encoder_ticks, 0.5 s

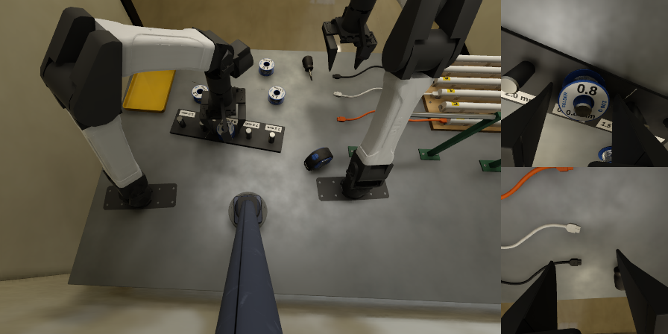R joints 1 27 73 83 90 -2, 397 -297 114, -5 0 -100, -5 100 1, 75. L joints 46 17 106 57 90 45, 246 58 31, 0 -1 -100, 3 100 -1, 75. Camera -104 -2 619, 36 -2 -93, -4 -100 0
2056,2360,2874,2990,3069,2026,75,2576,2238,3258,2696,3067,2559,75

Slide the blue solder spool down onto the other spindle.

2056,2360,2874,2990,3069,2026,75,2576,2219,3157,2820,3067,2559,75
